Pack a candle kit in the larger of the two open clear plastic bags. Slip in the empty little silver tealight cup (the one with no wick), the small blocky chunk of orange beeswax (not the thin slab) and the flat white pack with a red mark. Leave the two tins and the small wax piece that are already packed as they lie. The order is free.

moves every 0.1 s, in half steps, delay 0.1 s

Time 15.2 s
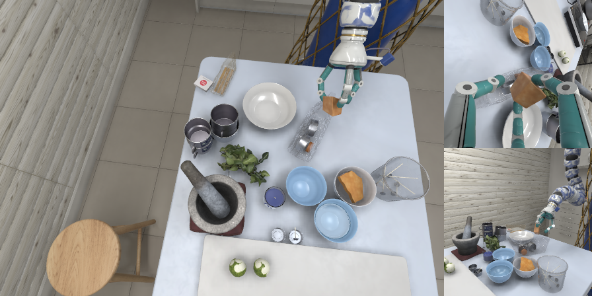C569 R577653343493570429406471480053t500466646i530517647m469517647e595621456

R498528503500504497500m522496493e493512509
R500532500500510500500i480497494e509508507
R502528497500524500500e530502501
R506520492500538500500e541498494
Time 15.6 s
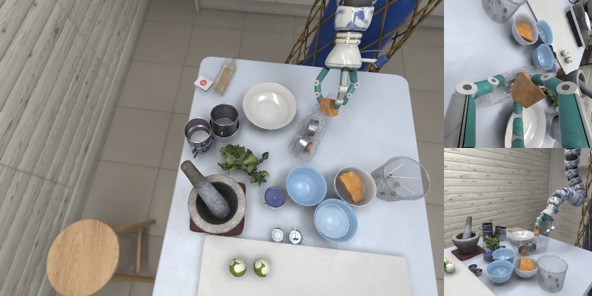C569 R576658344494570429406472481053t500466646i530517647m469517647e595623457

R509510489500552500500m523496493e545498482
R509504489500560500500e550494468
R509504489502562501500e564488454
R505500486503564500500m523495492e572478437
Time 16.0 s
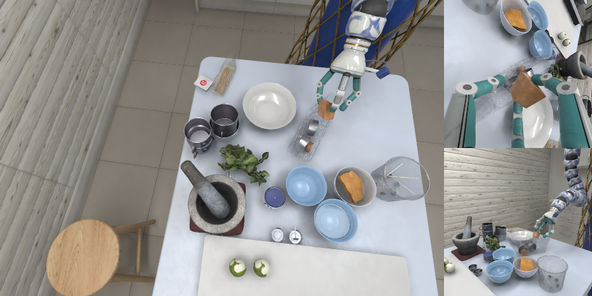C569 R577661343476571433404473506053t500466646i530517647m469517647e602623455

R505498484506564499500i479498494e567474420
R503502487510562497500e556474409
R501500483516554495500m523496492e540468397
R500508487530542488500m524496492e526460388
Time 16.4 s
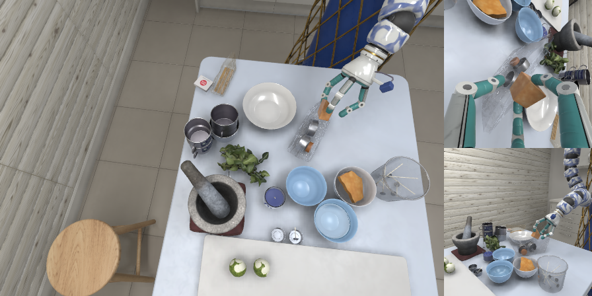C569 R577661341454572448413472540053t500466646i530517647m470517647e613619443

R500508490538526481500
R502516497544514476500
R506518502544506473500i478498493
R509522512540504475500
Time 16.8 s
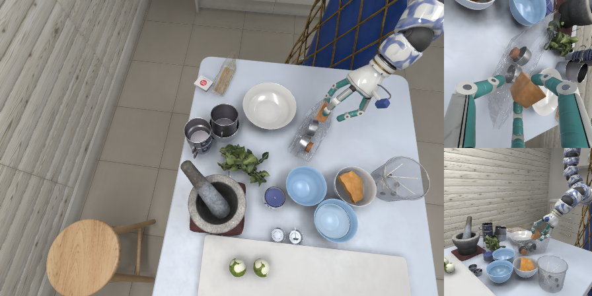C569 R577663340452583472419470551053t500466646i530517647m470517647e616613425

R511524519534502479500e494464439
R512524520530500481500e498464450
R511526519525500484500i477498493e500466457
R507528513520500488500m525495492e494476465
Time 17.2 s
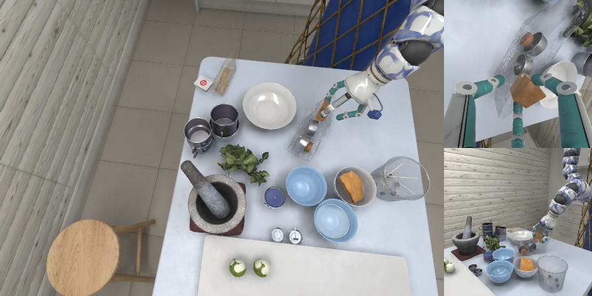C569 R579668343462592492417470546053t500466646i530517647m470517647e615606414

R504528508515500491500
R504532505512500491500
R500530503508500493500
R500524500506500495500t500498500i478500493m524496492
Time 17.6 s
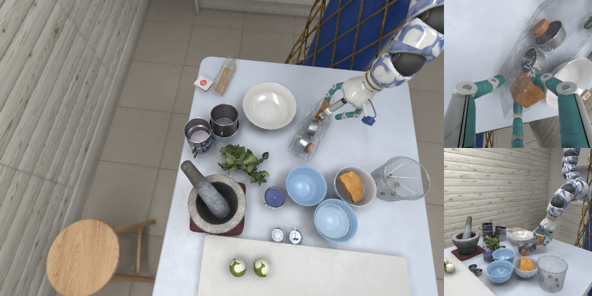C569 R580673345468595501415470543053t500466646i530517647m470517647e614604409

R500516500t500489500i487505495m515502494
Ri488506496m513503495
Ri490506496m511504495
Ri491503497m509502497
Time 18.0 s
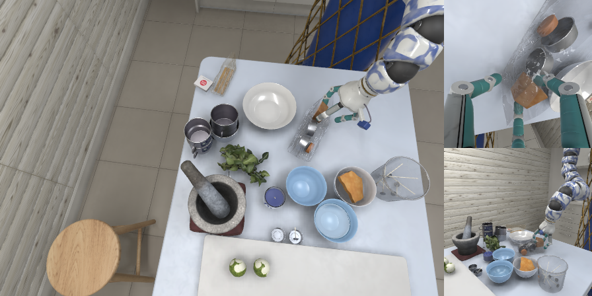C569 R580676345470595504414471542063t500457646i532522646m470520645e612604407

Ri491502497m508501497
Ri492502498m507501498
Ri493502499m505501499
Ri494501499m504501499
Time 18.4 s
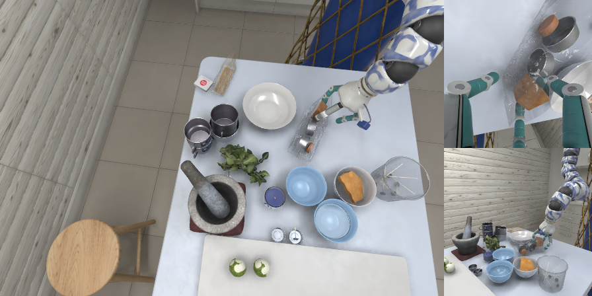C569 R580676345470595504414471542066t500455646i531526645m469523645e612604407

Ri496500499m503501500
Ri497499500m502501501
Ri499498500m501501500
Ri500498501m500500501
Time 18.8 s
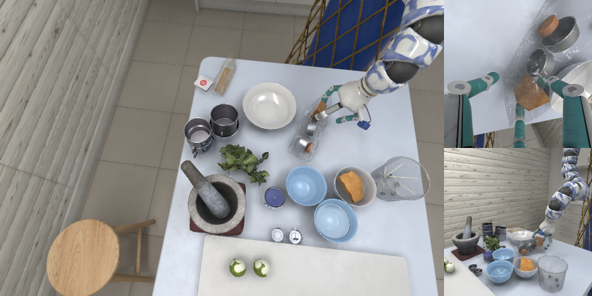C569 R580676345470595504414471542068t500455646i531527645m468524645e612604407

Ri501498500
Ri502498501m498500501
Ri505496501m496499501
Ri506497501m494498500
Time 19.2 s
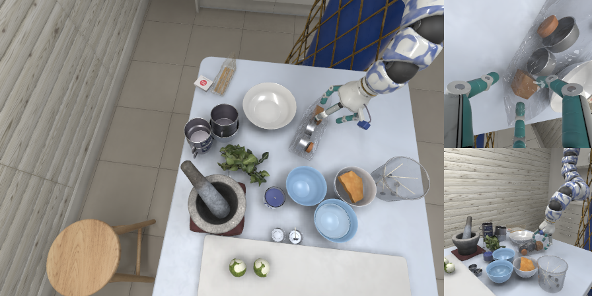C569 R580676345470595504414471542068t500455646i532525646m467524646e612604407

Ri505499500
hold
hold
R500500503i501500500
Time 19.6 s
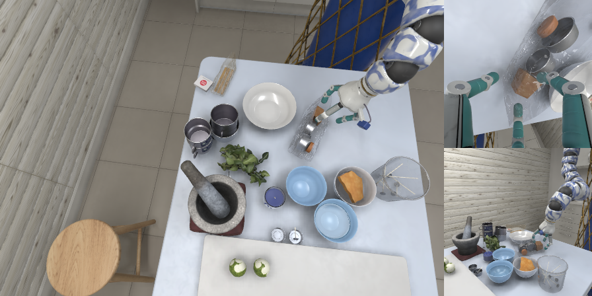C569 R580676345470595504414471542073t500455646i539523646m461522646e612604407

hold
hold
hold
hold
hold
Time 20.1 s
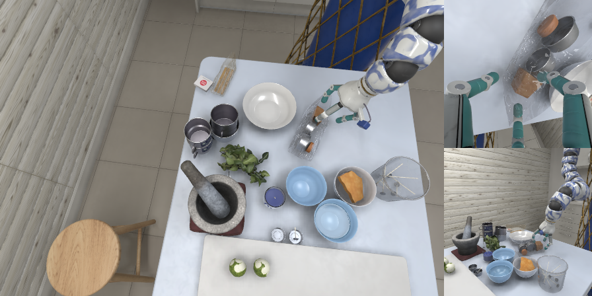C569 R580676345470595504414471542074t500455646i539523646m461522646e612604407

hold
hold
hold
hold
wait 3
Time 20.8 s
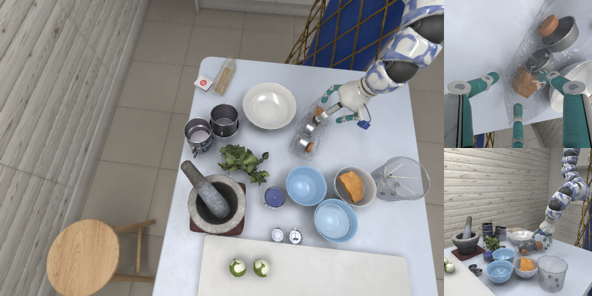C569 R580676345470595504414471542074t500455646i539523646m461522646e612604407

hold
hold
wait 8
R501492498
R501484498e508486496
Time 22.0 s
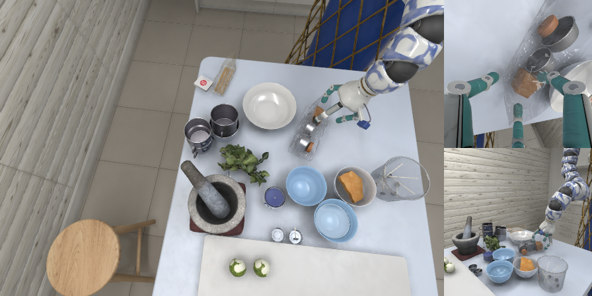C569 R580676345470595504414471542074t500455646i539523646m461522646e612604407

R501474496e513474493
R502464494e515468491
R503452492e517458488
R501442493e519454489
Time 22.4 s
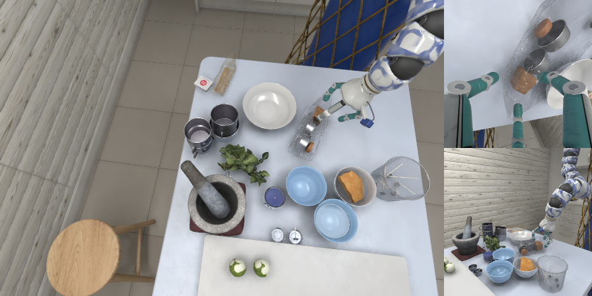C569 R580672344470595504414471542074t500455646i539523646m461522646e614601406

R496432492497502500500
R491430495493504502500
R492448497
R496472499e503502502
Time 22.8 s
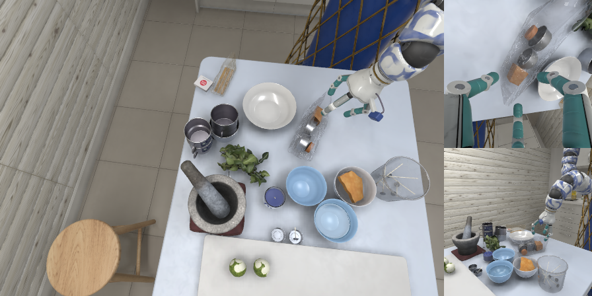C569 R579661343470595502415472544074t500455646i539523646m461522646e617594405

Re494518501
hold
R498496499496502502500e494520505
R487484500481510508500t500504500i495497500m505497500e505522532
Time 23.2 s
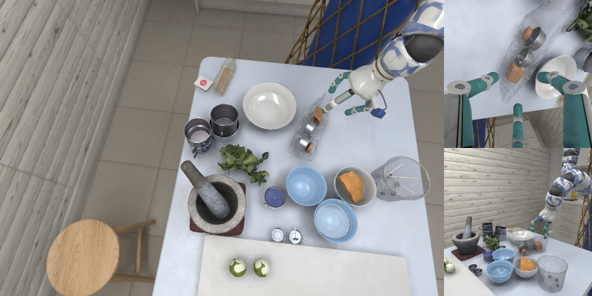C569 R578659343469595501415472545074t500455646i539523646m461522646e617595406

R472474503465516513500i496498500m503498500
R455474508446520521500i496498500m505497500
R445482513436522526500t500500501i499500500m501500500
R435488518431518533500t500501500e502574644
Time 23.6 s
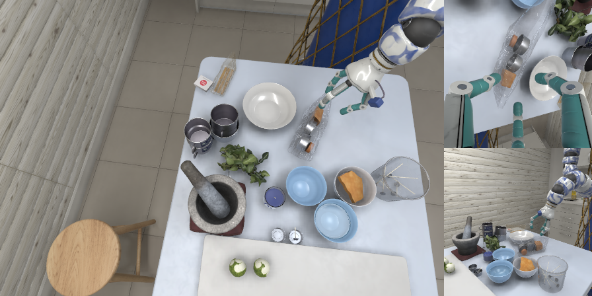C569 R573655343462591484422477558065t500459646i535521646m465520647e619598414

R431490520431512533500e474594647
R426490521431504533500t500501500e439610650
R422492523434498532500e411612646
R417490522437492529500e402598639
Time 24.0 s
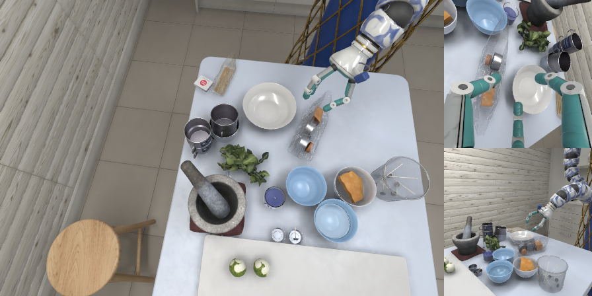C569 R561653345445571456429489570065t500459646i535521646m465521647e616612437

R415494525439488523500e404580633
R411496527441484517500e413564622
R411498530446484511500e420552610
R413500531454482504500
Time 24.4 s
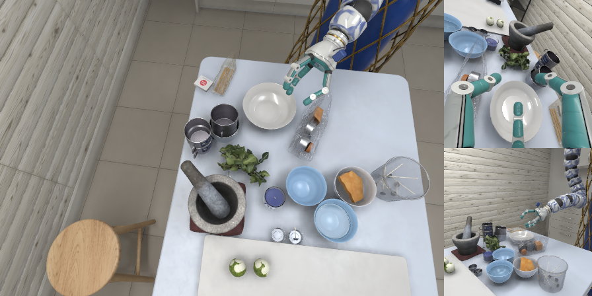C569 R545651348441544432426504567065t500459647i535521646m465521647e600626459

R415500530457482500500
R414502532461482495500e406538579
R413502534463482489500e384534577
R412504535468482485500
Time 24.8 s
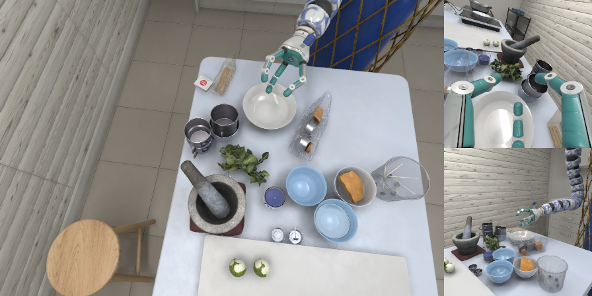C569 R531650353449527418420520557065t500459647i535521646m465521647e587633473

R412502538471482482500
R417500535476482482500
R426502533482482481500
R432502528486482482500
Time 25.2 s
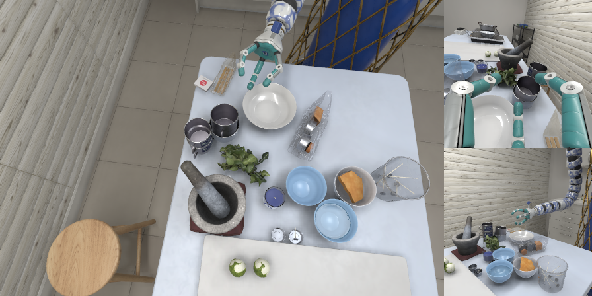C569 R517650359460517410418537543065t500459647i535521646m465521647e564636485

R435504528488482480500
R437504529490482480500
R439504529496480479500
R439504529500478480500
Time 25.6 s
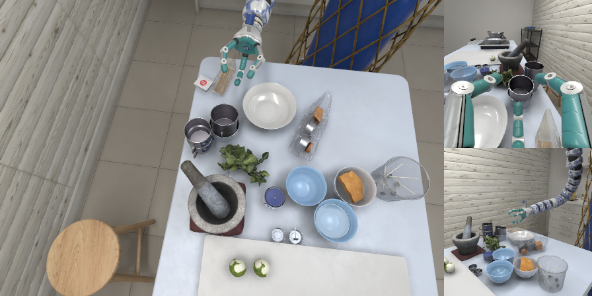C569 R506650364473515405419549531065t500459647i535521646m465521647e544632493

R441502527502476478500
R438504528504476478500e396440520
R435504531510472475500e392432512
R437504532518468474500e386420503
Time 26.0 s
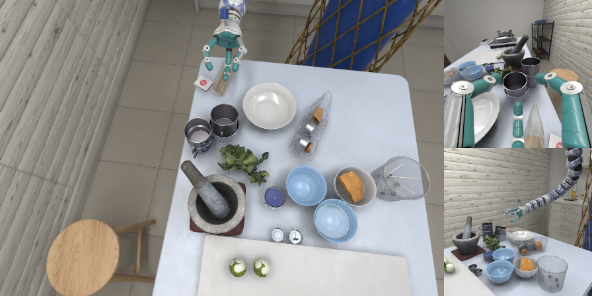C569 R495651369491520402423561519065t500459647i535521646m465521647e520619499

R435508535524464473500e382414492
R435506535531464471500e387416476
R437504532535462469500e395426459
R442502529539464467500e409442444
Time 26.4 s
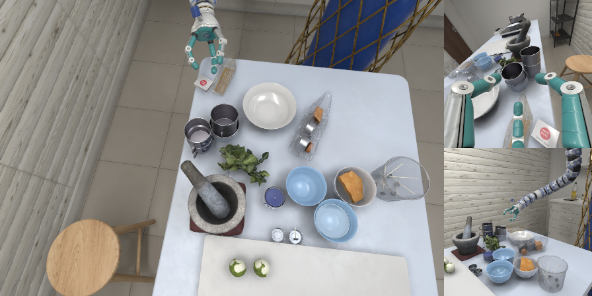C569 R486653375513532406429570514066t500459647i535521646m465521647e505608498

R450506525540470468500e424458435
R459508524540476468500e436466430
R467510520537478468500e443474423
R475514516532480472500
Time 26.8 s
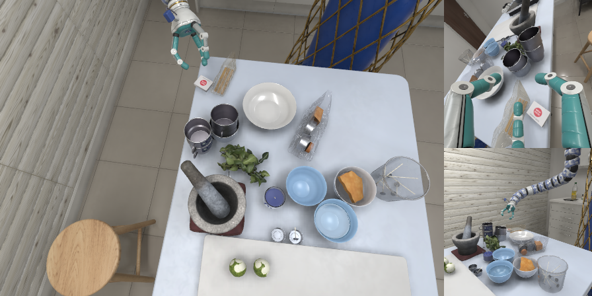C569 R477654380536546419441579519066t500459647i535521646m465521647e491600489

R481520511528484477500
R487522507526486480500
R491522505522486482500
R495522504517488485500
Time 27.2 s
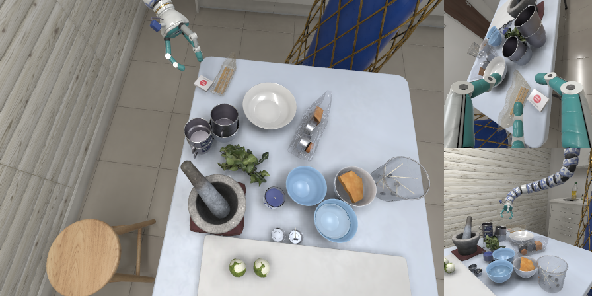C569 R473657383550552431451583527066t500459647i535521646m465521647e484598476

R499522502513490490500
R504524501509492495500
R500522497507492498500
R497524500507492498500
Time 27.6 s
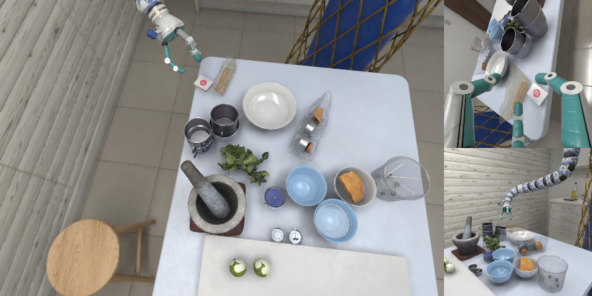C569 R472661384557553437455584530066t500459647i535521646m465521647e482597464

R504522498506492495500e498486415
R513524500506494492500e497492429
R516524499506494492500
R507522501506492495500
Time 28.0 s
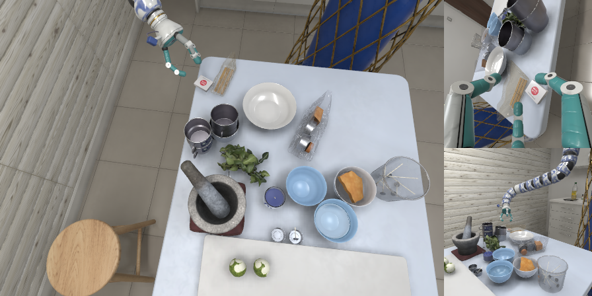C569 R472665385561553441457585531066t500459647i535521646m465521647e481595451

R500522500505492496500
R496524502505492496500
R498524499505492496500
R499518502505494496500
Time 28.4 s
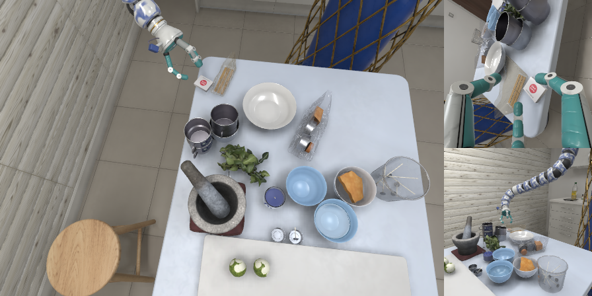C569 R472669385565552445458585532066t500459647i535521646m465521647e478597447

R498508499
hold
hold
hold
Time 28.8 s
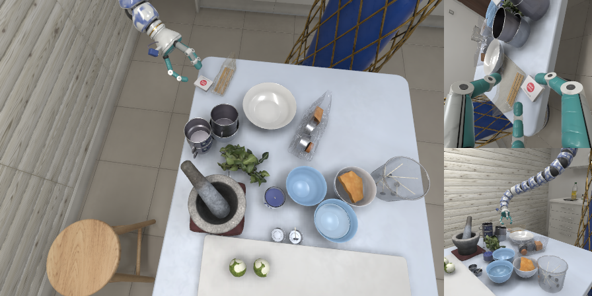C569 R471671385567553448459585533066t500459647i535521646m465521647e474598444

hold
hold
hold
R506496499
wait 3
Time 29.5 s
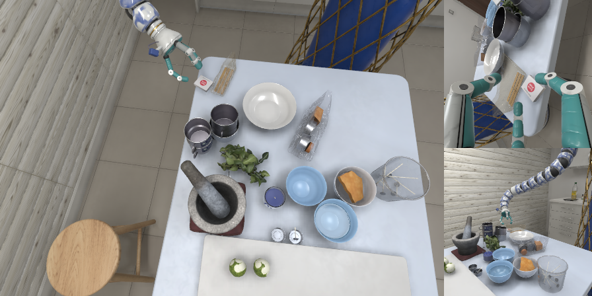C569 R472671385567553448459585533066t500459647i535521646m465521647e475598444

R510506500502498501500
R516516499500496503500
R524528498500494503500
R528536499500494503500
R529542495
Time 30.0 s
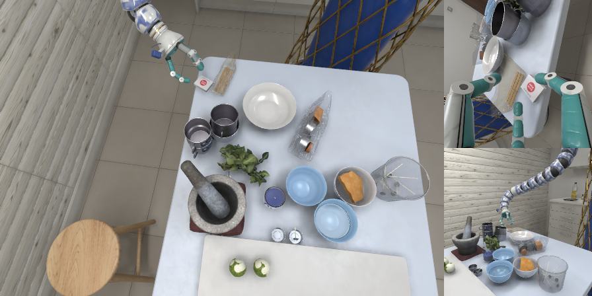C569 R474673385568553449457585532066t500459647i535521646m465521647e476599444

R526542492502498504500
R520536490
R517530491
R511520493500500500500
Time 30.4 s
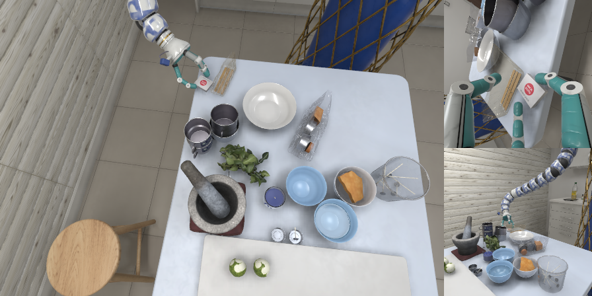C569 R478681384568554451456584532066t500459647i535521646m465521647e478603443

R508512496
R505506496
hold
hold
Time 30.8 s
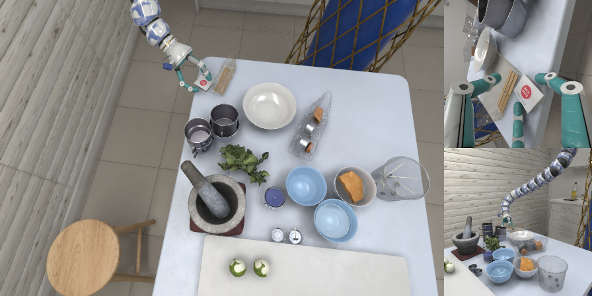C569 R479684383568554451456584532066t500459647i535521646m465521647e478605441

Rt500505500i495497500m504497500
Ri492495500
R503500500t500505500i496497500m504497500
Rt500505500i496497500m504498500
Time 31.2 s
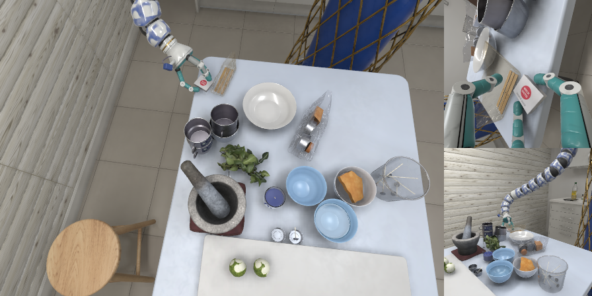C569 R479684383568554451456584532059t500463647i532519646m467519647e478605441

Rt500505500i497498500m504498500
Rt500501500i499500500m501500500
Rt500503499i495498499m505497499
Rt500505498i492496497m508496497
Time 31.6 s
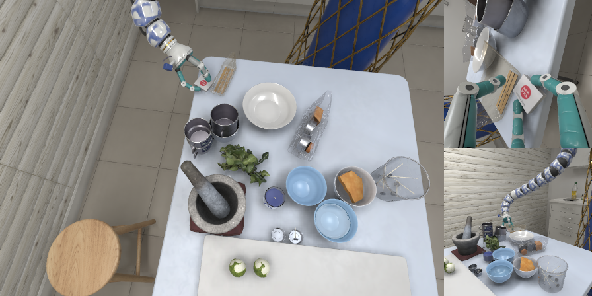C569 R479684383568554451456584532050t500468647i529516647m470517647e478605441

Rm508495497
Rt500505499i491496498m509496498
R503500500i491497498
hold
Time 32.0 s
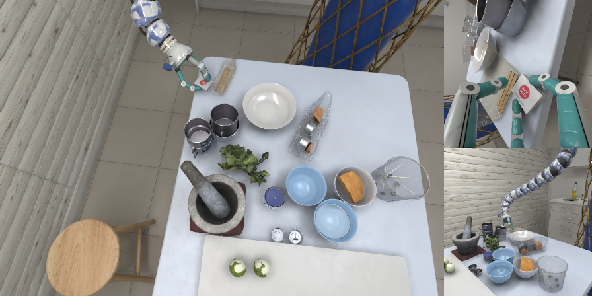C569 R479684383568554451456584532044t500473645i528514646m471514646e478605441

Rt500495502i499503501m502502501
R502500501m503503501
Ri499504501
R503494500m504501499
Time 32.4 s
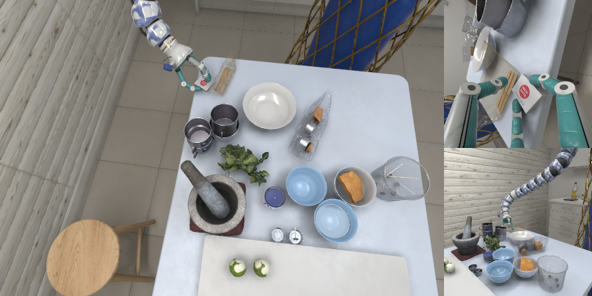C569 R479684383568554451456584532047t500471646i528515647m470515647e478605441

R503486500m505501499
R500474503i497502499
R497460508i496500499m505500499
R491444511
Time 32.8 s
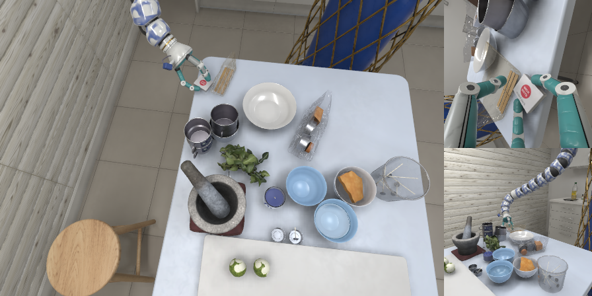C569 R479683383568554451456584532049t500469647i530517648m472517647e478604442

R483430515i495499499m505499499
R478420516i495498499e492466537
R478420516i494498499e488476549
R484432518i494498498m505498498e486484547
